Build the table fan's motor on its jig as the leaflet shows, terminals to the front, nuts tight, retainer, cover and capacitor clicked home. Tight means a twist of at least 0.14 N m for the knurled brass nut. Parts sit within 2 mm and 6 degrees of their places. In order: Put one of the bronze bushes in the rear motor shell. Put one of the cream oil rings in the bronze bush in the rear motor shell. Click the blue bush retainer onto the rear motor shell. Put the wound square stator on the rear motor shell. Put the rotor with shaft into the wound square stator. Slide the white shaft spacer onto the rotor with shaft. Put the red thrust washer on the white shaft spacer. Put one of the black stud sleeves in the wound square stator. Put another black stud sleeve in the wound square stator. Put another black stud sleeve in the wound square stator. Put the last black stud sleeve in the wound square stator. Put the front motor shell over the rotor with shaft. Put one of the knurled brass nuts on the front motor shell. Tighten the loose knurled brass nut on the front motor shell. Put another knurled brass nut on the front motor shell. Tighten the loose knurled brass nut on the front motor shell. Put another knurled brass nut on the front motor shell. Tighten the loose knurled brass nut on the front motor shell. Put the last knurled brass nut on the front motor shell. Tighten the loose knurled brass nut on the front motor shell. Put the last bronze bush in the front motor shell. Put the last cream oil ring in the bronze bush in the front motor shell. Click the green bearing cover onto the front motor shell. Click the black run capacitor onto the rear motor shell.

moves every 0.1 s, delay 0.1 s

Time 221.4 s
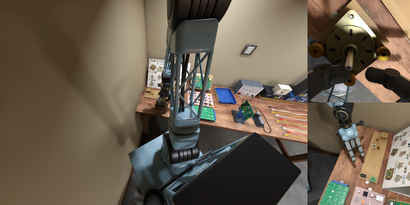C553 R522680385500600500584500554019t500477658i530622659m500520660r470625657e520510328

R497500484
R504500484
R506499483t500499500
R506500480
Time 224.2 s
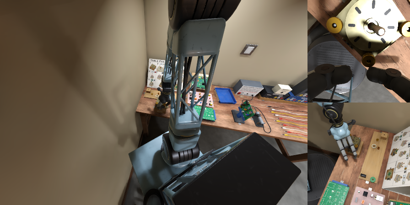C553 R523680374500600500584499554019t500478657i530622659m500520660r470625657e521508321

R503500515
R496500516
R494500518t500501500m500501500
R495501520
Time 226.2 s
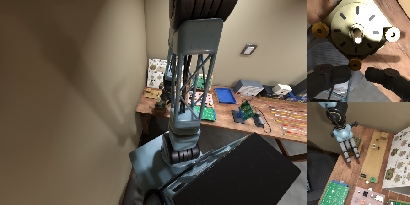C553 R525680379500600500584500554020t500476659i530623659m500519660r470625657e521509325

R496501520
R492502511t500506498
R488501497500499500500t500507497e499500498
R492497488500494500500t500502499
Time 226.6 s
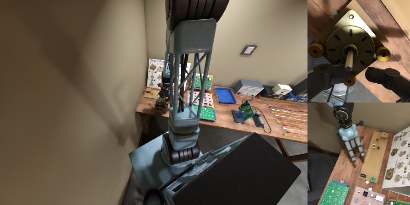C553 R522681385500600500584500554019t500477658i530623659m500520660r470625657e519511328

R503496488500487500500
R507498492500479501500t500499501
R505500494500474500500
R503501496500474500500
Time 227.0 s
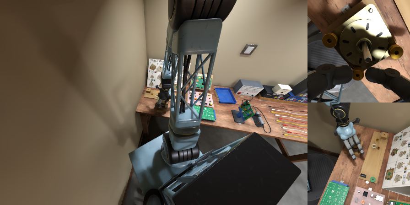C553 R521679381500600500573500569017t500479658i530623659m500520660r470625657e522509325

R502501497500477500500t500499500
R502500498500487500500
hold
hold
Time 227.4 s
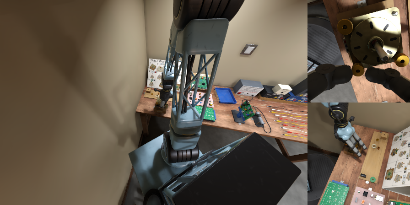C553 R522680380500600500548500588018t500479658i530623659m500520660r470625657e524509324

R500500500500500500500
Rt500502500i500502498m500498500
Rt500505500m500495500
Rt500505500
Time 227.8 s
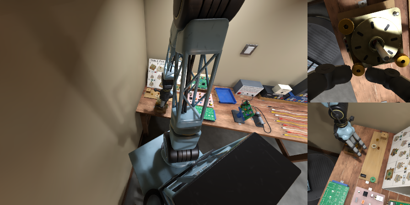C553 R522680380500600500548500588017t500479658i530622659m500519660r470625657e524509324

Rt500504500m500495500
Rt500501498m500496498
Rt500507495i500499500m500487492r500497503
Rt500512492i500496503m500479487r500493506
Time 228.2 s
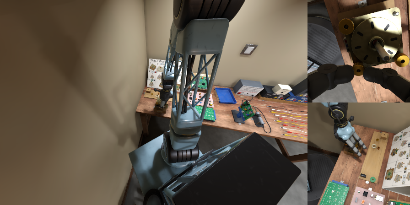C553 R522679380500600500548500588012t500481658i530622660m500516661r470625657e524509324

Rt500515491i500493505m500477485r500491508
R500500500500501500500t500516491i500494504m500476485r500492506
R500501500500507500500i500496503r500492506
R500501500500513500500r500493505
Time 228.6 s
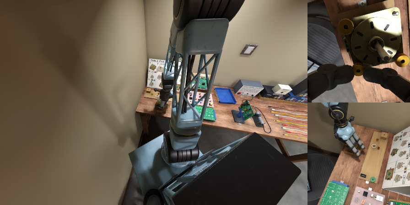C553 R522680380500600500549500587012t500481658i530608670m500516660r470613666e524509324

R500501500500516500500i500501499
R500502500500516500500
R500502500500517500500
R500502500500517500500
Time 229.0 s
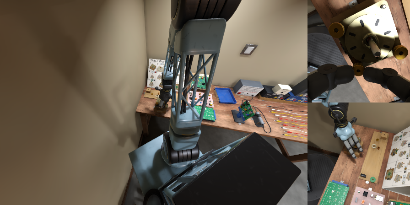C553 R522680380500600500567500574012t500481658i530605672m500516660r470606671e523509324

R500502500500517500500r500502499
R500503500500517500500
R500503500500517500500
R500503500500517500500
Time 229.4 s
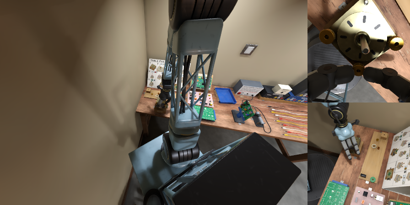C553 R522680380500600500583500556012t500481658i530603673m500517660r470607671e521509324

R500503500500517500500
R500503500500517500500
R500503500500513500500
R500503500500509499500
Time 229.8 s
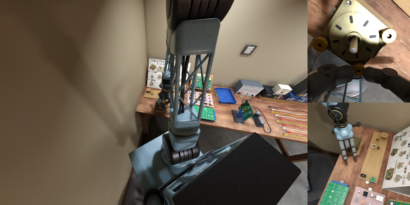C553 R522680380500600500593500536012t500481658i530603673m500517660r470608670e519509324

R500503500500507499500
R500503500500506500500
R500503500500506500500
R500500500500499500500
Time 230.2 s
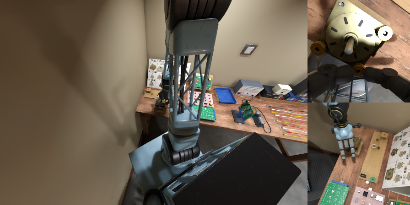C553 R523680380500600500596500528012t500481658i530603673m500516660r470608670e518509324

hold
hold
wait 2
Rt500512493i500504498m500480489
Rt500504498i500501499m500493497
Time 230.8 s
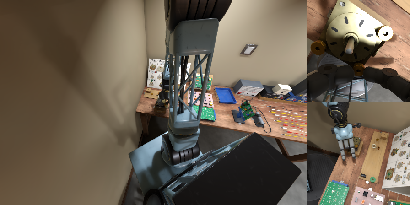C553 R522679380500600500596500530012t500481658i530603673m500516660r470608670e518509324

Rt500499500i500499500m500500501
Ri500499501m500501500
Rt500499500i500496502
Rt500498500m500502500
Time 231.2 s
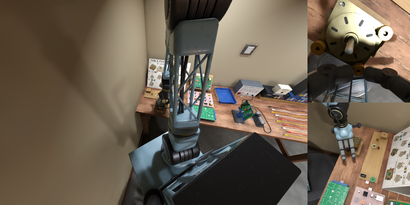C553 R522680380500600500596500529013t500481658i530604673m500517661r470608670e518509324

Rt500496500i500509494m500504500r500507495
Rt500497500i500516489r500512491
Ri500516489m500502499r500512491
Ri500514490r500510492
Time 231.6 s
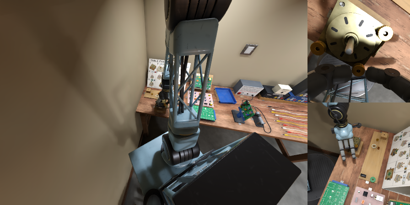C553 R522680380500600500596500529019t500478658i530612667m500520661r470616665e518509324

R500497500i500510492
R500483500r500504496
R500466501i500504497r500503497
R498455504
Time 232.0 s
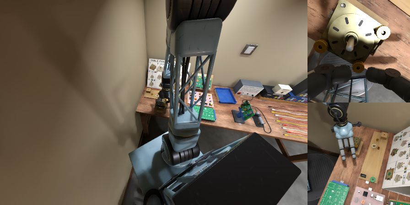C553 R522675379500600500596500529019t500477658i530623658m500520660r470623659e519508321

R495456510
R487478524499499500500
R480503537499497500500
R476521545499496500500i500502498
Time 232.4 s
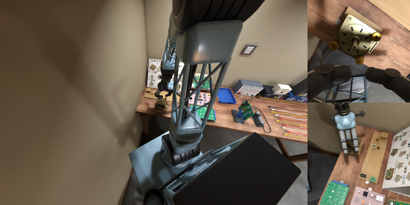C553 R519662387500600500595500530020t500477658i530623658m500520660r470625657e521504310

R477525543500496500500
R478525541501497500500
R478526542501497500500
R478527543501497500500
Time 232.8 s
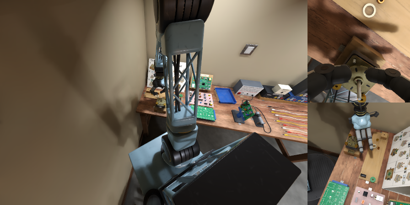C553 R509672405501600499594500535020t500477658i530623659m500520660r470625657e513512330

R478526542501496501500
R478526542501496501500
R479527541501496500500
R482531535
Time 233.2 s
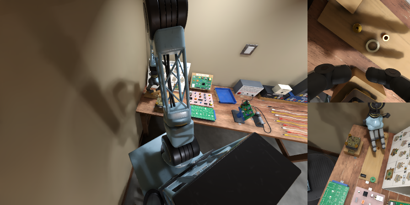C553 R500683422500600499592500540020t500477658i530623659m500520660r470625657e506522348

R486534526
R493532514501499501500
R498526505
R500515500
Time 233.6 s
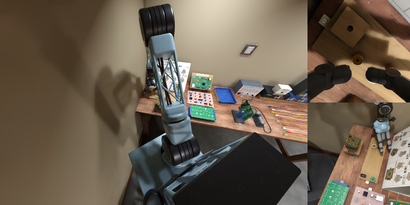C553 R496696431501600499590500543020t500477658i530623659m500520660r470625657e501534361

R500505500
hold
hold
R500506500
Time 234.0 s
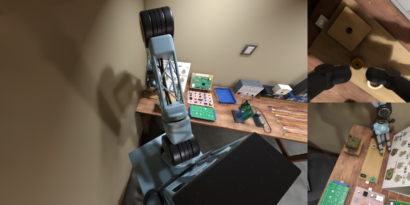C553 R495698432500600500590500543020t500477658i530623659m500520660r470625657e500536363

R500511500
R500513500e502506508
R499509500e503505506
R499505499
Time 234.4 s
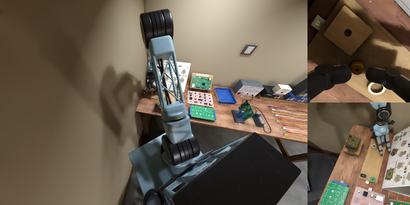C553 R495702432500600500591500542020t500477658i530623659m500520660r470625657e500538366

hold
hold
R501500500
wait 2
Rt500504499i500502498m500497500
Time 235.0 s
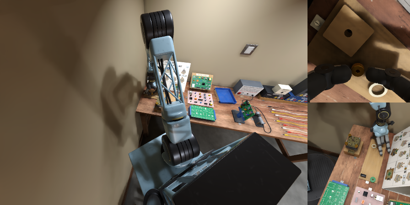C553 R495703432500600500591500543020t500477658i530623659m500520660r470625657e501538366

Rt500505499m500495500
hold
Rt500504500m500495500
Rt500499500m500499500
Rt500501499i500501499m500496498r500497502
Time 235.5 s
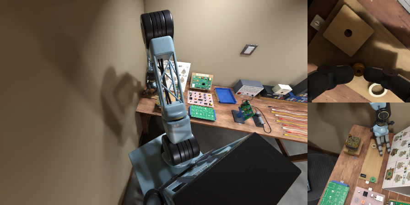C553 R495703432500600500591500543013t500481658i530622659m500517660r470625657e501538366

Rt500502498i500496503m500494497r500493506
Ri500492506m500495497r500493506
R502492495t500504498i500492506m500494497r500492506
R506478487500499500500i500495504r500492506
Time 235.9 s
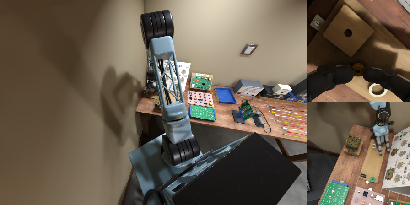C553 R495703432500600500590500543012t500480658i530615665m500516660r470619661e501538366

R511466477501497500500i500499501r500492506
R515463467500496500500r500492505
R518464461499496500500i500499500r500492505
R519464459499495500500r500492505
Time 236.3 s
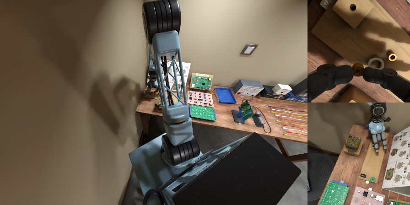C553 R499691423500600501589500546012t500480658i530609670m500516660r470610668e505528355

R518464460499495500500r500492505
R517466462499495500500i500503498r500492504
R514477469499496500500
R510493478
